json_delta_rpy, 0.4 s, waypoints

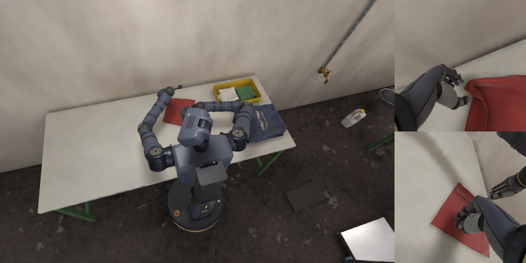R 483 -33 847, 12 -6 -99, 47 88 0, 0, tips 15 40 125, 21 52 126, 4 52 125, -13 52 122, -28 54 109. L 684 79 877, 0 0 -100, -95 -32 0, 36, tips 15 -21 125, 21 -72 126, 4 -72 125, -12 -72 121, -28 -74 109. Base. Camera -368 184 2170, 47 -18 -87, -28 -96 5

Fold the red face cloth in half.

{"right": {"position": {"x": -4.5, "y": 5.4, "z": -3.8}, "rotation": {"roll": -0.1, "pitch": -0.5, "yaw": -1.7}, "thumb": {"thumb_x": 1.9, "thumb_y": 18.3, "thumb_z": -7.1}, "index": {"index_x": -1.0, "index_y": -10.4, "index_z": -4.4}, "middle": {"middle_x": 1.0, "middle_y": -5.6, "middle_z": -2.2}, "ring": {"ring_x": 0.1, "ring_y": -0.8, "ring_z": -0.1}, "little": {"little_x": 0.2, "little_y": -0.5, "little_z": -0.1}}, "left": {"position": {"x": -0.4, "y": 0.2, "z": -3.3}, "rotation": {"roll": -0.2, "pitch": 0.1, "yaw": 9.3}, "grip": 0.35, "thumb": {"thumb_x": 0.0, "thumb_y": -1.0, "thumb_z": 0.0}, "index": {"index_x": 0.0, "index_y": 1.0, "index_z": 0.0}, "middle": {"middle_x": 0.0, "middle_y": 1.0, "middle_z": 0.0}, "ring": {"ring_x": 0.0, "ring_y": -0.7, "ring_z": 0.0}, "little": {"little_x": 0.1, "little_y": -0.6, "little_z": 0.0}}, "base": {"forward": 0.1, "left": 0.0, "turn_left": 0.0}}
